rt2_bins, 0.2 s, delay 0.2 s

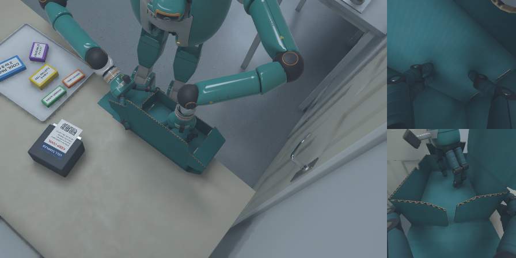R 456 68 892, 30 89 -34, 95 -31 3, 126, tips 0 -90 135, 12 89 137, -12 86 139. L 499 202 871, 14 2 -99, -29 96 -3, 60, tips 0 38 146, 12 -39 146, -12 -37 146. Base. Camera 992 248 1963, -45 0 -89, -34 93 17

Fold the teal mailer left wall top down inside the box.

0 128 128 128 128 128 128 0 128 127 128 128 128 128 128 128 128 128 128 141 128 128 128 224 128 118 124 128 137 126 128 136 126 128 128 128
